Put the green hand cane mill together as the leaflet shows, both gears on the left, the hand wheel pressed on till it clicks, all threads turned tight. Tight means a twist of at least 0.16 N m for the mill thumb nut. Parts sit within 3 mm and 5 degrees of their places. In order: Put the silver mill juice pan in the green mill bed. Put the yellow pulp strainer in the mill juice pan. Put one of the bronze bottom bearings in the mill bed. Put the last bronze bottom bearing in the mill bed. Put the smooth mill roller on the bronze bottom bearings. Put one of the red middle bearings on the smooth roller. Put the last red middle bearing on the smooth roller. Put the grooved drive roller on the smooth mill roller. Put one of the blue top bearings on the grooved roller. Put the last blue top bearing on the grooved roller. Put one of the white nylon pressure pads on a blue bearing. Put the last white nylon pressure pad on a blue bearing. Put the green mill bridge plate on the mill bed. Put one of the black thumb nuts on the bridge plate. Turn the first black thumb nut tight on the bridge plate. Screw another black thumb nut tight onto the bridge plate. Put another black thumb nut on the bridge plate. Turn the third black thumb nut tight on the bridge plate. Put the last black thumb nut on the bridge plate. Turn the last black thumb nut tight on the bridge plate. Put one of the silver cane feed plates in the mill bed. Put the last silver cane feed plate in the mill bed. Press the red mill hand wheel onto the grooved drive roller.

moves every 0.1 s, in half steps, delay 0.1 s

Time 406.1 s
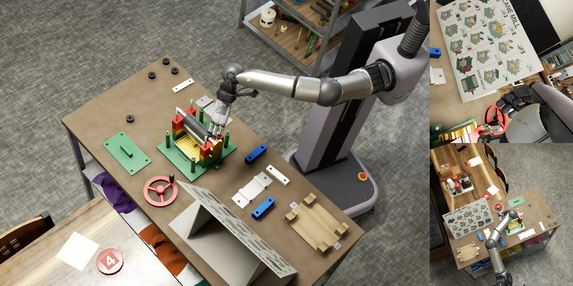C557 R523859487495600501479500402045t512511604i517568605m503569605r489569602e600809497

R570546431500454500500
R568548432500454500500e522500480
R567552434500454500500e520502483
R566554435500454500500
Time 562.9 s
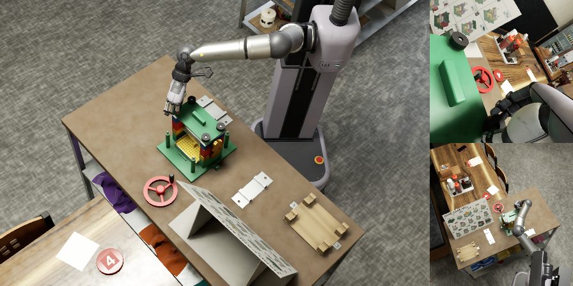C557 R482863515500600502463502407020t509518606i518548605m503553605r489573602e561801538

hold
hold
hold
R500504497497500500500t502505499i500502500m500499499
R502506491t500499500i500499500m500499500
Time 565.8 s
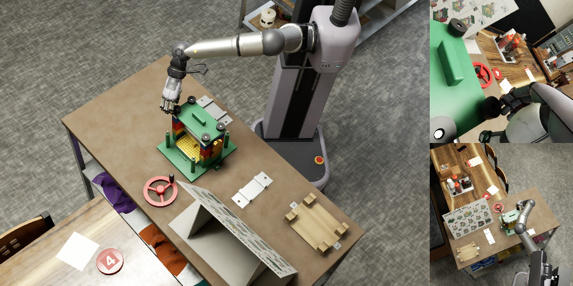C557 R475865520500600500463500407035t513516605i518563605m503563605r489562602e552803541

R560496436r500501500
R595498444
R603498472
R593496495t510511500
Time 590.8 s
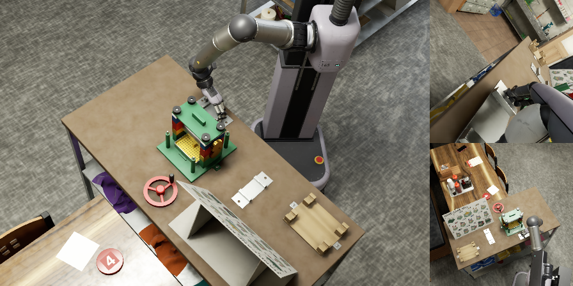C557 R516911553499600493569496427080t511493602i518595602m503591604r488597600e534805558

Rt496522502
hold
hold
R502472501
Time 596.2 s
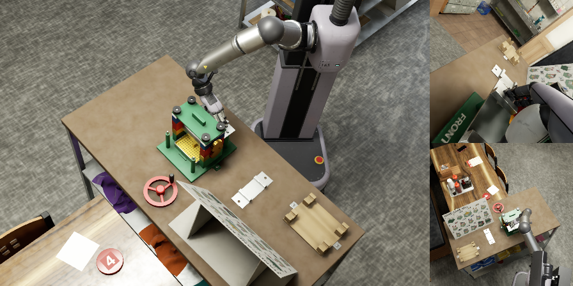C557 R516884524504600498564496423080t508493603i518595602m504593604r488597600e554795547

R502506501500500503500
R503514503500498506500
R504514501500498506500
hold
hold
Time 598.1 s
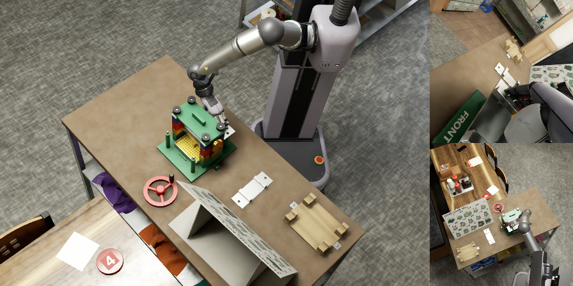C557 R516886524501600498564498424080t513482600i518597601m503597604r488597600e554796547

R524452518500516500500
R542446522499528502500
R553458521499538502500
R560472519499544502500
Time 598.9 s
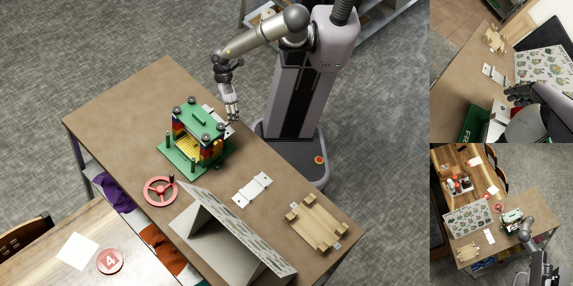C557 R530876530499600498531498405080t513482600i518597601m503597604r488597600e578784553

R517494504500512500500
hold
hold
hold
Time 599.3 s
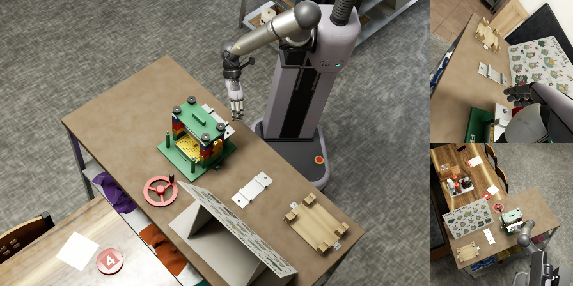C557 R533875531499600498523498403080t513482600i518597601m503597604r488597600e581783553

B500500501
B502497509
B505492524
B508487540
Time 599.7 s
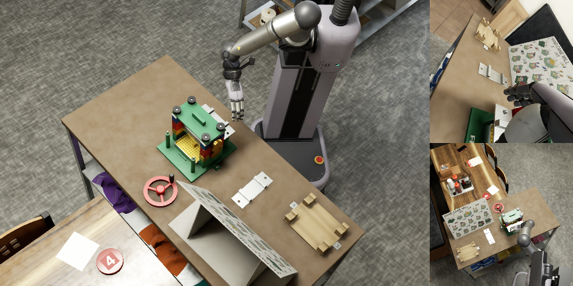C557 R534875529499600498525498403080t513482600i518597601m503597604r488597600e581783551

B511483553
B514480562
B515479567
B514479566
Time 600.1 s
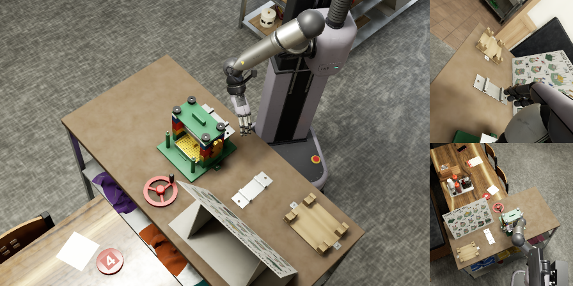C557 R543875506500600498543498410080t513482600i518597601m503597604r488597600e585783538

B513481560
B511485550
B507489536
B504494520
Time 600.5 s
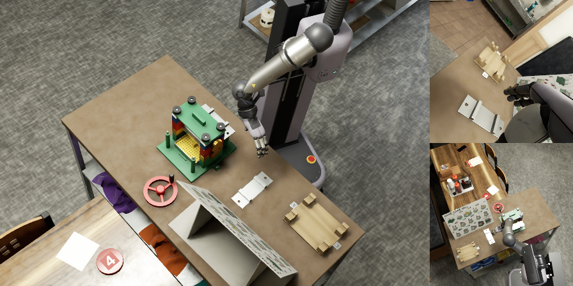C557 R553875491500600498556498417080t513482600i518597601m503597604r488597600e590783528

hold
hold
hold
hold
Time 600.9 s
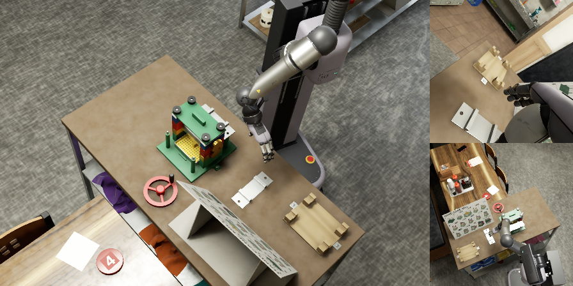C557 R555875489500600498558498418080t513482600i518597601m503597604r488597600e591783527

hold
hold
hold
R501508493500514500500
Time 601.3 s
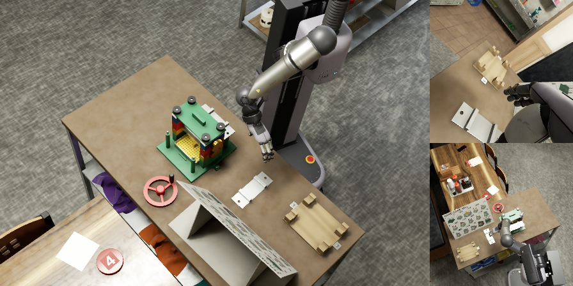C557 R554875489500600498558498418080t513482600i518597601m503597604r488597600e590783527

R500518484499530502500
R499524476499542502500
R499526473499546502500
R501526472499548502500
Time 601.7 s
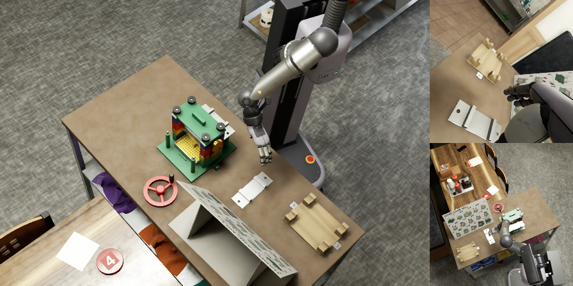C557 R554878486499600497542498409080t513482600i518597601m503597604r488597600e593785525

R499528470499548502500
R499528470499548502500
R498526472499546502500
R499526473499546502500
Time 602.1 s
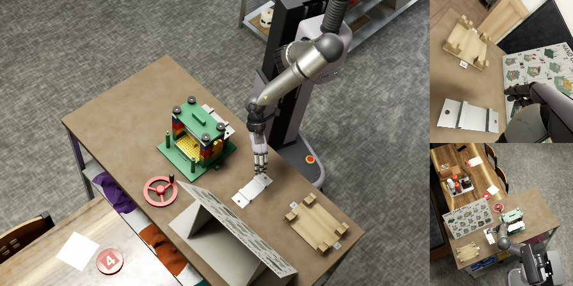C557 R554883480498600498514498401080t513482600i518597601m503597604r488597600e598788522

R499526473497548503500
R501526472497548503500
R501528472500548503500
R498528472500546503500
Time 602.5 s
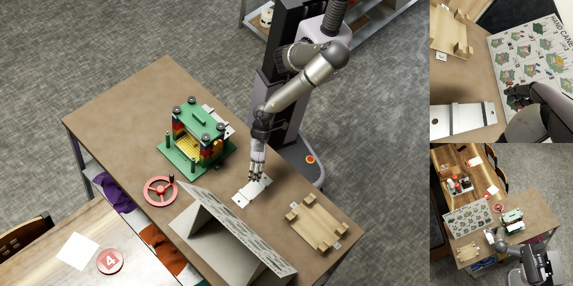C557 R553888475496600498485497401080t513482600i518597601m503597604r488597600e604793520

R499528473499546502500
R498528475499546502500
R499530476499548502500
R500532479500548503500
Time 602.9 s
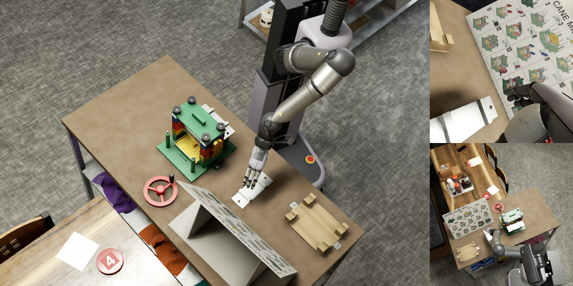C557 R552894470495600499457497410080t513482600i518597601m503597604r488597600e608798517

R500534482500546503500
R500540487500540503500
R501542493499532502500
R503532497499520502500
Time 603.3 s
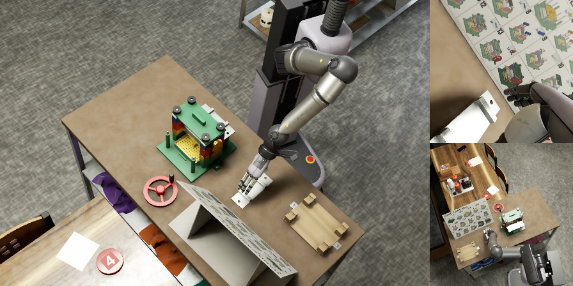C557 R552900467494600501434497425080t513482600i518597601m503597604r488597600e611804513

hold
R502502501
hold
hold
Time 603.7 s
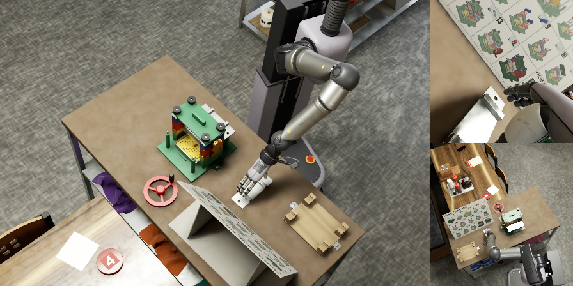C557 R552903467494600501430496429080t513482600i518597601m503597604r488597600e612806512

hold
R502512501
R502528501
R502538501
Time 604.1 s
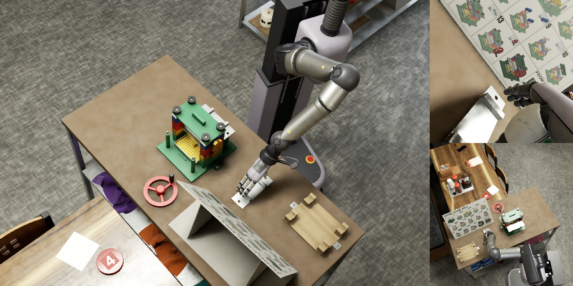C557 R552907467494600501430496429080t513482600i518597601m503597604r488597600e613809511

R502538501
R500524503
hold
hold
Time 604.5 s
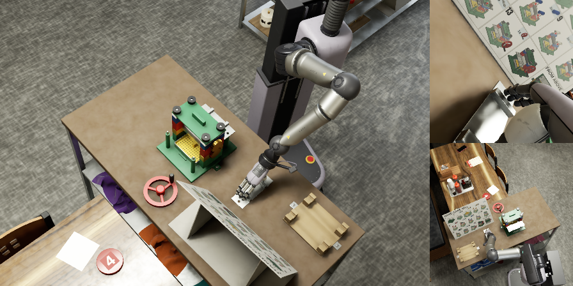C557 R552911467494600501430496429080t513482600i518597601m503597604r488597600e615814509

hold
Rt500503501i499492503m500493501
Rt500513504i499487504m500487501
Rt500519504i500488504m500487501
Rt499516503i500488503m500491500
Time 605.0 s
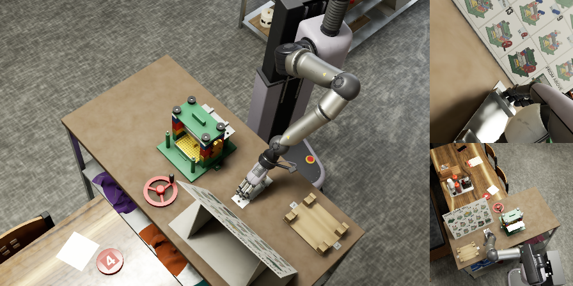C557 R552911467494600501430496429080t513488602i518589603m503589605r488597600e615814509

Rt497512502i500484503m500486500
Rt496510502i500482503m500484500
Rt496512502i500485502
Rt496515502i500488502m500488500
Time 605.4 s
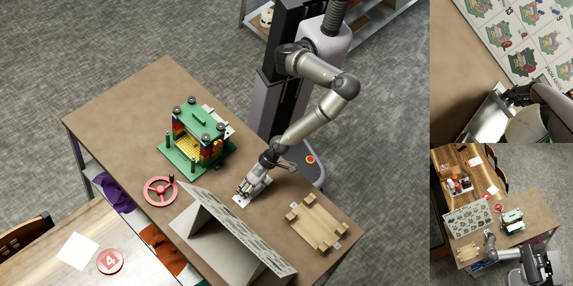C557 R552911467494600501430496429080t511486601i518586604m503586605r488597600e615814509

Rt497516503
hold
hold
R502470501500504500500
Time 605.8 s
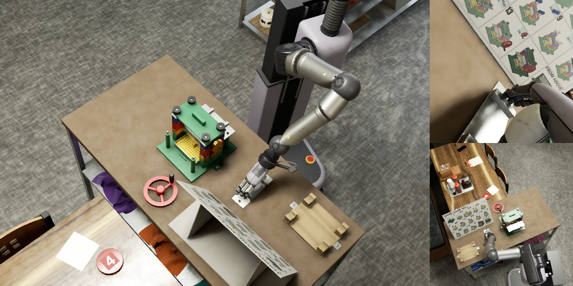C557 R552911467494600501430496429080t509487601i518586604m503586605r488597600e615814509

R500442500500510500500
R494414500500522500500
R486402501500532500500
R472398499500540500500
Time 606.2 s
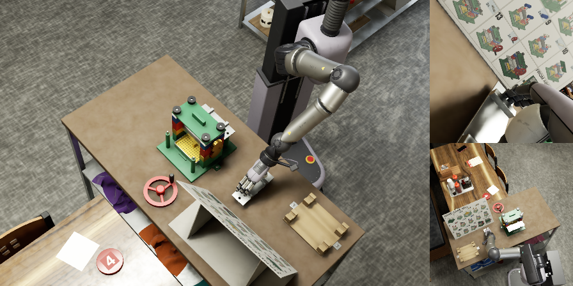C557 R551899466494600502422496437080t509487601i518586604m504586605r488597600e609801514

R459400496500544500500e425420542
R446408496500544500500
R436416495500544500500
R426426497502544501500
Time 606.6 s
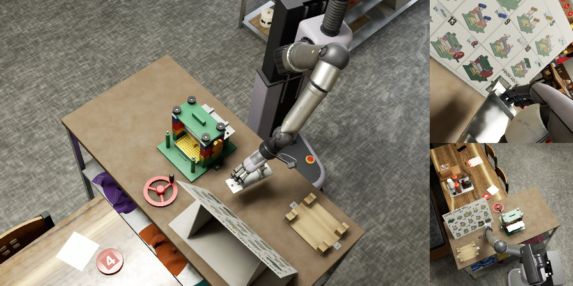C557 R544884466495600503410496457080t509487601i518586604m504586605r488597600e597789521

R418432498502546501500
R412440501500544500500
R410446504500544500500
R407452510500544500500
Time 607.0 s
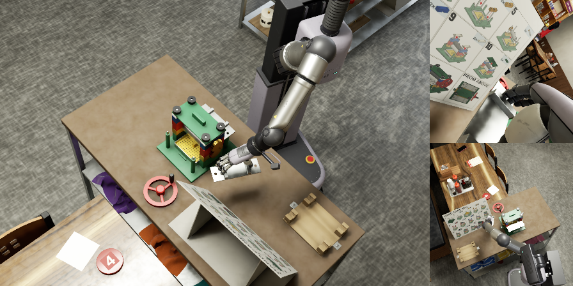C557 R529873465496600505401497483080t509487601i518586604m504586605r488597600e586787520

R406458515500544503500
R404464521500544503500e440514484
R403468528499544502500e438516484
R402474538500544500500e438516487
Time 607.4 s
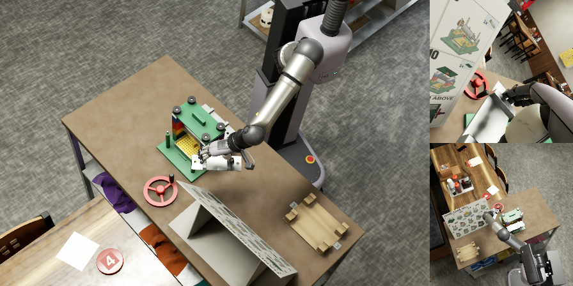C557 R512866468497600506401497510080t509487601i518586604m504586605r488597600e576789517

R406480546500544500500e442520485
R412488554500544503500e445522487
R417496561500544503500e447522489
R423510569499544502500
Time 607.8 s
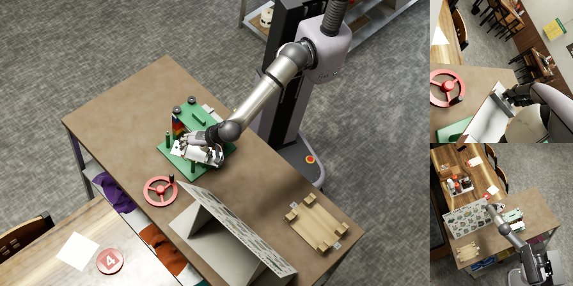C557 R495863475499600507407497537080t509487601i518586604m504586605r488597600e566793515

R434526575500544500500
R453546573500544500500
R476562569502544501500
R496568554500536503500
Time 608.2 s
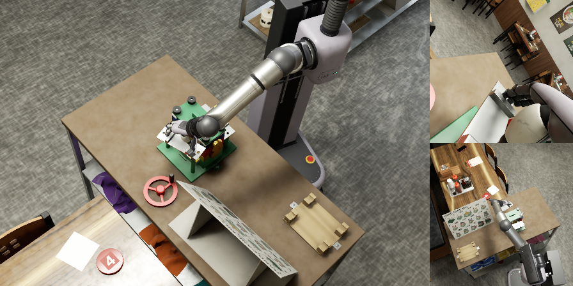C557 R484871489501600506423497563080t509487601i518586604m504586605r488597600e559797513

R512566539500528503500
R515544523500516500500
hold
hold
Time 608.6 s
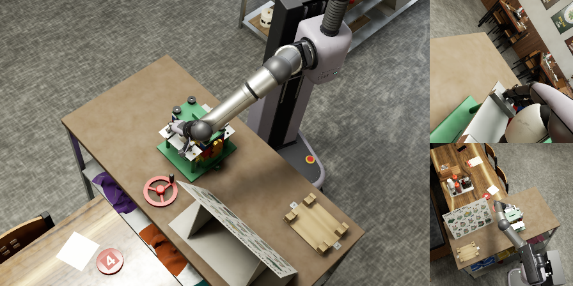C557 R485880494502600507431496572080t509487601i518586604m504586605r488597600e558801510

hold
R502498501
R502498501499500502500
R499500502497504503500
R496500505496508507500
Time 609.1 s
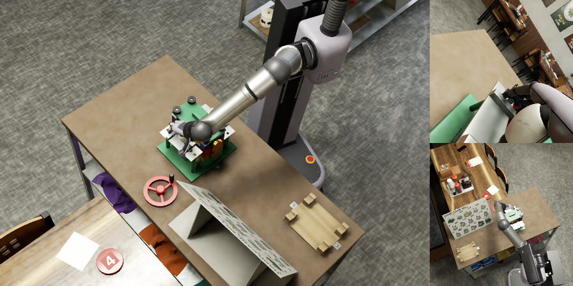C557 R485880494501600506432497573080t509487601i518586604m504586605r488597600e558801510

hold
hold
hold
R503502503498502499500
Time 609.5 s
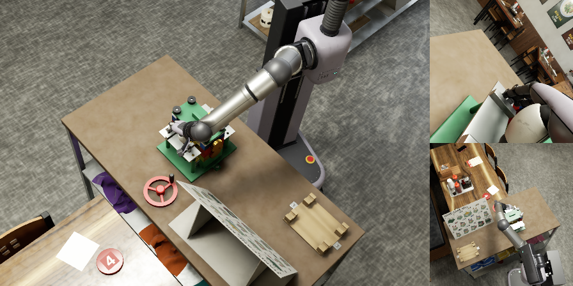C557 R484880495499600505434496575080t509487601i518586604m504586605r488597600e559801509

R504508501
R503514500
R503516500
R502512501
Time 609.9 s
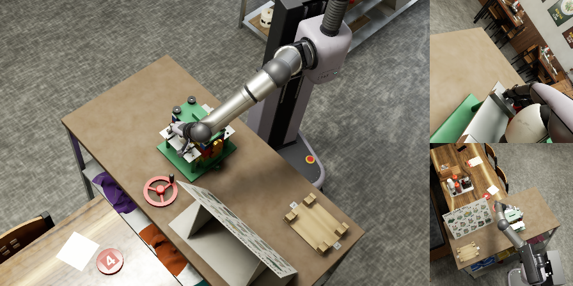C557 R484883494500600504435497576080t509487601i518586604m504586605r488597600e558803509

hold
hold
hold
R502506501e494504500
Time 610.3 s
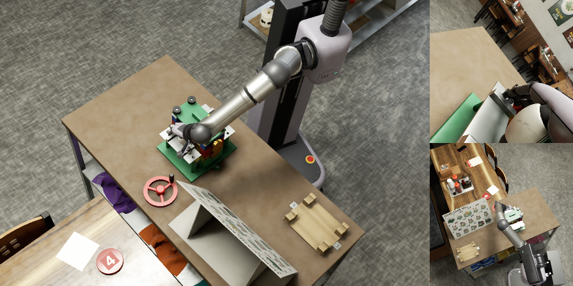C557 R484884495500600504435497576080t509487601i518586604m504586605r488597600e558803508

R502512501502500501500e494508498
R502512501e495508496
Re497504497
hold
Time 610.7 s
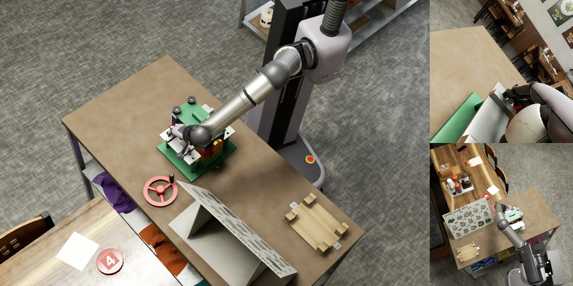C557 R484886495499600505435496576080t508487601i518586604m504586605r488597600e557804508

hold
hold
Rt504490496i501513495m500512498
Rt507487494i502518492m500516496
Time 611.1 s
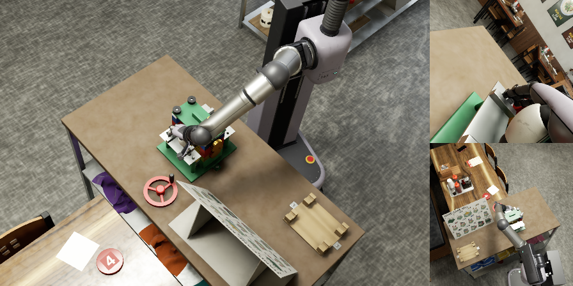C557 R484886495499600505435496576080t509486601i518588604m504588605r488597600e557804508

Rt509487494i502518491m500519494
Rt503493496i501508496m500508498
Rt498500500i499497502m500498502
Rt497506504i499493505m500493504
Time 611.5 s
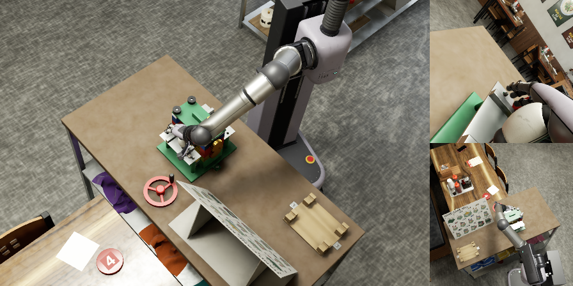C557 R484886495499600505435496576080t514474596i519602598m503601602r488597600e557804508

Rt498507505
Rt500506503
Rt500502501
Rt499498499m500499500
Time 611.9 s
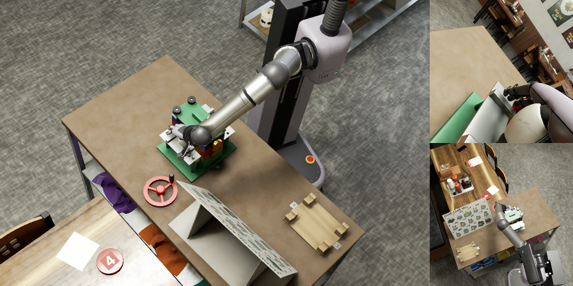C557 R484886495499600505435496576080t513482600i519597601m503597604r488597600e557804508

Ri500499500
hold
Rt500501500
R500496500
R497484495
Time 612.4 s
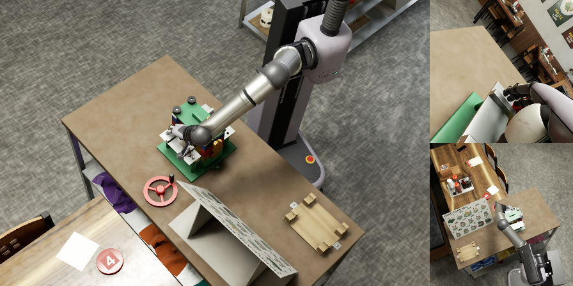C557 R484886495499600505435496576080t513482600i519596601m503597604r488597600e557804508

R492468491
R488458487
R486458488
R491470492
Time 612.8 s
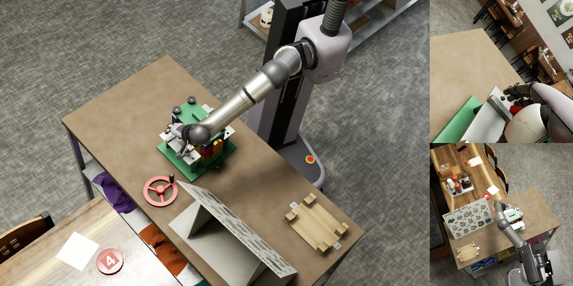C557 R482880492499600505435496576080t513483600i519596601m503597604r488597600e556803509

hold
hold
hold
R499488492499488502500t500512504i499486504m500489501r501489502
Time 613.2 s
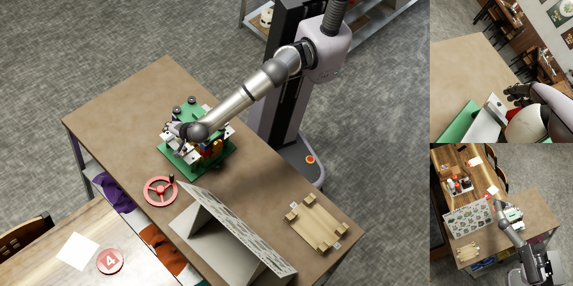C557 R482878492499600505435496576080t513483600i519596601m503597604r488597600e556803509

R500480482499476502500t500524504i499475504m500481501r501481502
R502476470500466500500
R507480464500462500500t500514501i500491501m500487500r500488500
R509484458500460500500t500502500i500497500m500495500r500495500
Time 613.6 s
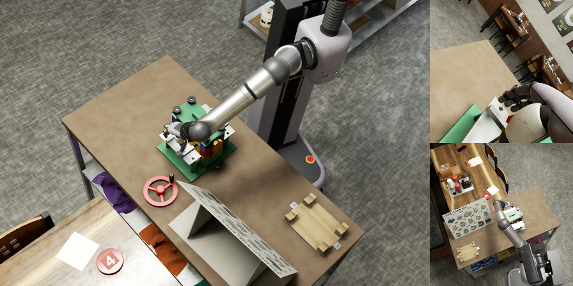C557 R481875488498600504424496565059t513504604i518573605m504579605r489579602e558800511

R509486455500460500500t500501500m500495500r500495500
R509486458498462499500t500501500i500496500m500499500r500496500
R509486465498466499500t501518499i499489500m500494500e498486514
R505490478498478499500t500505500i500497500m500498500
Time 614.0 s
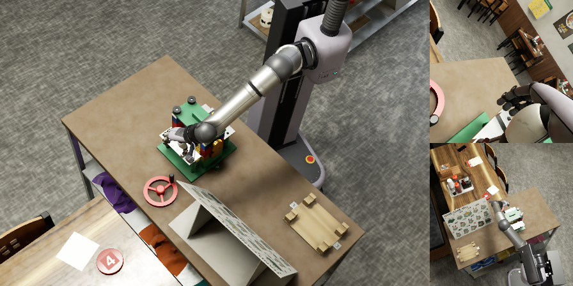C557 R483873480498600503410496543048t513510605i518568605m504573605r489573602e559798512

Rt500497500i500503500
hold
hold
hold
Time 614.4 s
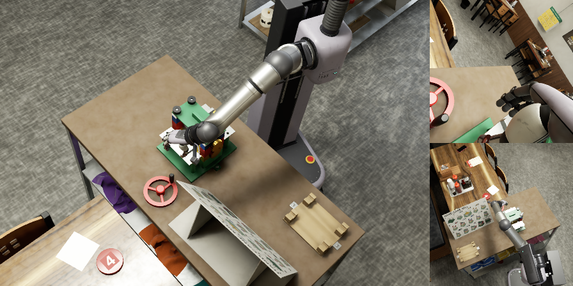C557 R483872478498600503408497539050t513508605i518571605m504572605r489572602e559797513

hold
B495498503
B486495508
B476491513
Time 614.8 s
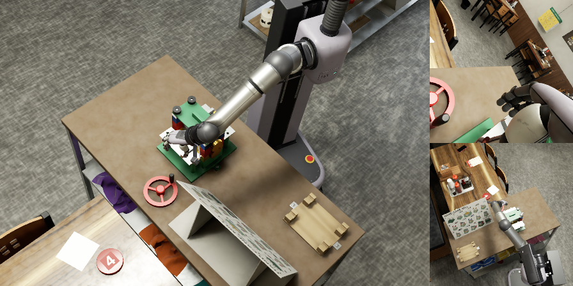C557 R483872478498600503408497538052t513507605i518571605m504572605r489572602e558797514

B467487518
B458483523
B451480527
B446478529
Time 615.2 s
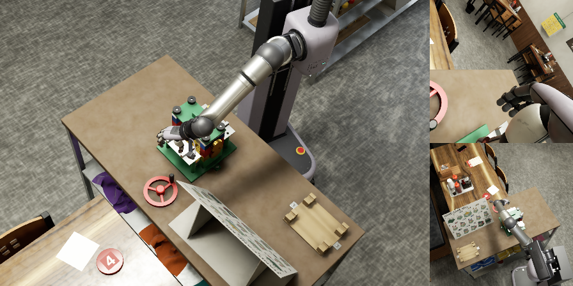C557 R476872483498600503405497532052t513507605i518571605m504572605r489572602e549797524

B442476532
B440475534
B439475534
B439475533
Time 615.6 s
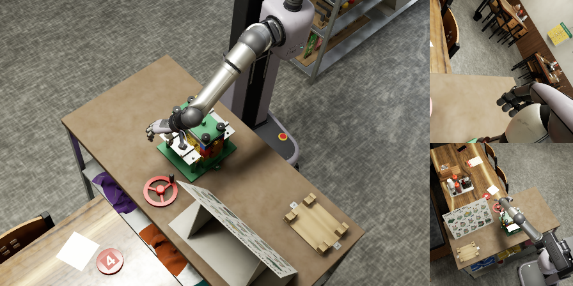C557 R467872490497600503403497522052t513507605i518571605m504572605r489572602e535797537

B441476532
B446478530
B451480527
B458483524
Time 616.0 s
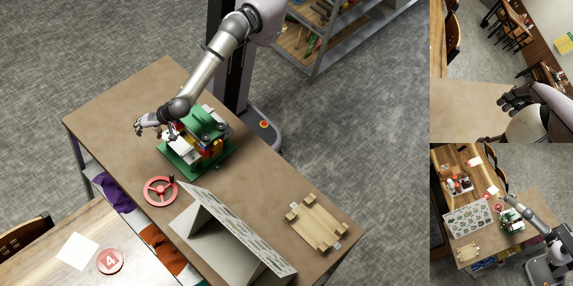C557 R457872495497600502401497513052t513507605i518571605m504572605r489572602e522797548

B466486519
B475490514
B484494509
hold
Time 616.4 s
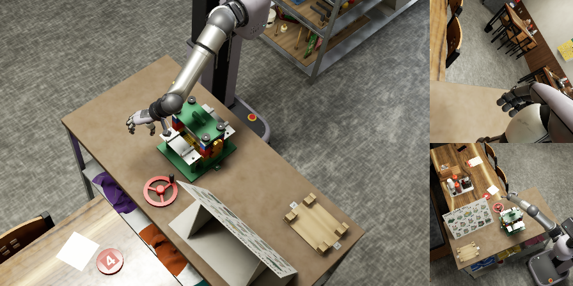C557 R452872497497600502400497508052t513507605i518571605m504572605r489572602e515797553

hold
hold
hold
hold
